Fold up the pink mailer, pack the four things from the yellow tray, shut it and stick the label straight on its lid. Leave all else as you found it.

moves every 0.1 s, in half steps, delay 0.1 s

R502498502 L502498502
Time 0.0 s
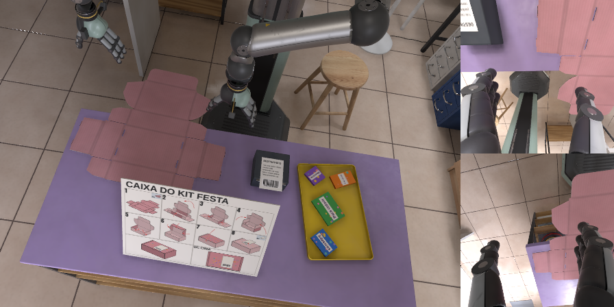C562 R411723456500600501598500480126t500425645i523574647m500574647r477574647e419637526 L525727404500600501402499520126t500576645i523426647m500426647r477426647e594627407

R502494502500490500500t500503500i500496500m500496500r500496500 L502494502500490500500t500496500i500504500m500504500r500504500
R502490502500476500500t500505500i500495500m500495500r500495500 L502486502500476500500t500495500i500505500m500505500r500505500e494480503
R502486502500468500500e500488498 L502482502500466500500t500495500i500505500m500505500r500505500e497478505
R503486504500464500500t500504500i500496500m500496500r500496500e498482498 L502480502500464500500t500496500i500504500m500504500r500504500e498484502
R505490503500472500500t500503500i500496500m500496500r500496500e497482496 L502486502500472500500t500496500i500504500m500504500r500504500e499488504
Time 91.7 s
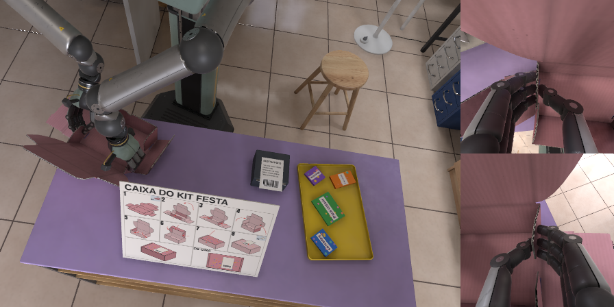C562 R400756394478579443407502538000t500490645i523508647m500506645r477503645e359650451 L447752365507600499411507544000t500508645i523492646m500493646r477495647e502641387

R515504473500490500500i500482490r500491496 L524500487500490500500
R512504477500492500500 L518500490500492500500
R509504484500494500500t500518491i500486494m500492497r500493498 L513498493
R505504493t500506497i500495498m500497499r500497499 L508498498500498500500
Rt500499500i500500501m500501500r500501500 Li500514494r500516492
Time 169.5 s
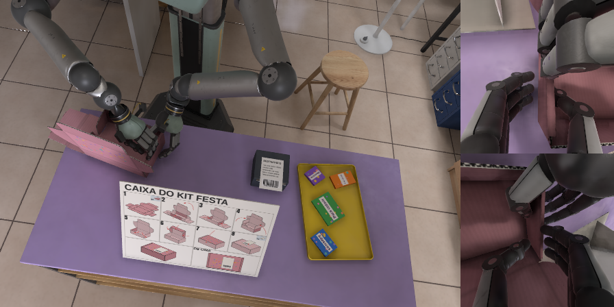C562 R457748374538589474587456477022t500479645i523515646m500519647r477519646e377677444 L466759381470575441407492536018t500523645i523486646m500487646r477486646e549662389

R491518508i500494497 Lt500492498
Ri500494498 Lt500492498
R495516507 Lt500492497
Ri500492499 Lt500492497
Ri500492499 Lt500492497
Lt500492497
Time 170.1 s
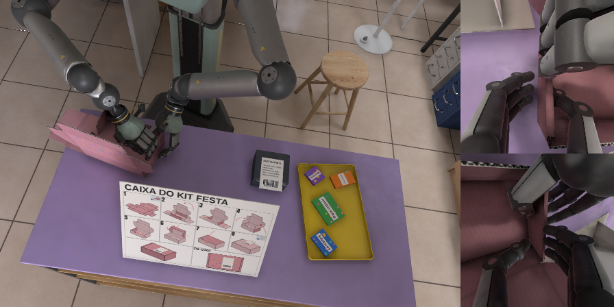C562 R456749374539588474587455477022t500479645i523519645m500519647r477519646e377678445 L466759381470575441407492536017t500521644i523486646m500487646r477486646e548662389

Ri500492500 L500500500498502500500t500500501i500503500m500502500r500502500
L494500503498504500500t500501501i500505501m500504501r500503501
R497512505 L491498504t500502501i500504501r500503501
R499512504i500493500 L491500504i500505500m500505500r500504500
R499508504 Li500506499m500506500r500505500
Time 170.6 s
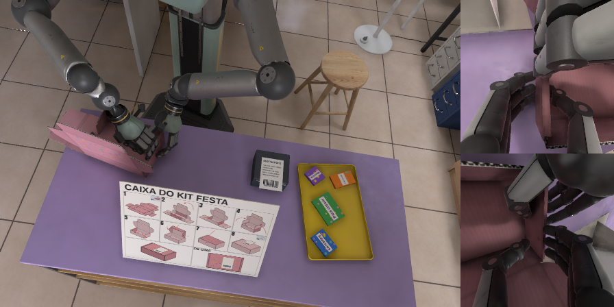C562 R456749374539589474587456477022t500479645i523518646m500519647r477519646e377678445 L465759382469575441408492538015t500523645i523490647m500490647r477489647e548662388

R499502506 L496500503r500505500
R501496506i500495500 Li500501500m500500499r500505500
R501490504i500496500e501486494 Lt500494498i500503499m500503498r500501499
R497486505i500499500 Lt500489497i500504498m500505498r500502498
R491488506 Lt500486495i500507497m500507497r500504497
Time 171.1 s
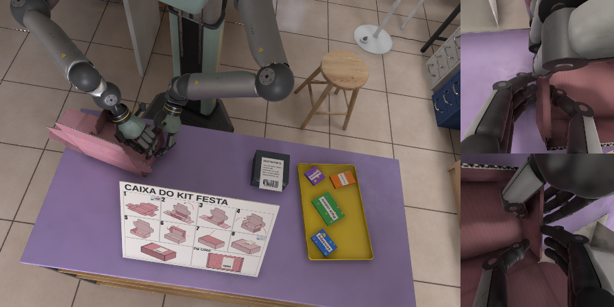C562 R457747375537589475587457477022t500479645i523513646m500519647r477519646e376675444 L464759382469575441408492538009t500521644i523494647m500494646r477493646e547663388

R491492506i500504500
R493496505i500505500 L498498502i500507497m500507497r500505498
R495500505 Lt500491497
R496506503
R498510502
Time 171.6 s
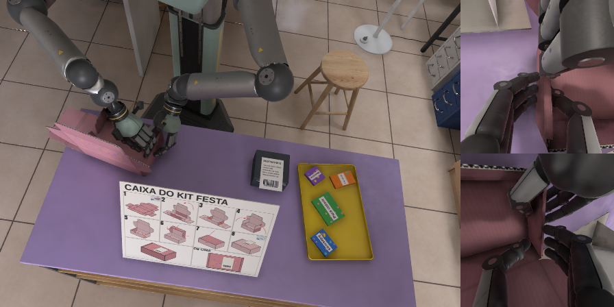C562 R455747375537589474587457477022t500479645i523518646m500519647r477519646e375675445 L464759382469575441408492537005t500518644i523496646m500496646r477495645e547663388

R498512502
R498510502
R496512503
R497512505
R495514505i500499501
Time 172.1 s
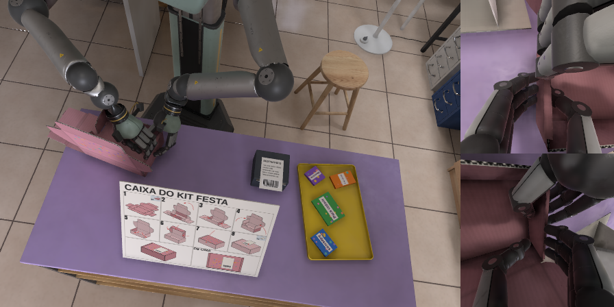C562 R455749375538589474587456477023t500479645i523520646m500519647r477519646e375677445 L464759382469575441408492537005t500518644i523496646m500496646r477495645e547663388

Ri500498501
R495514505m500499499
Ri500496501
Rm500498499
Ri500495501
hold
Ri500494501m500497499
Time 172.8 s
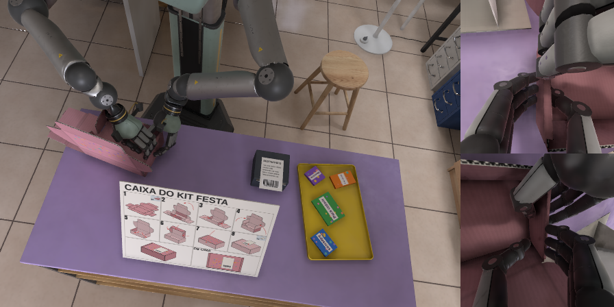C562 R455749375539589475587455478023t500479645i523521647m500519646r477519646e375677445 L464759382469575441408492537005t500518644i523496646m500496646r477495645e547663388

Rm500497500
Ri500493501
L499494504
Ri500493500
Ri500493500
L498494502500502500500
Ri500492499
R497514505
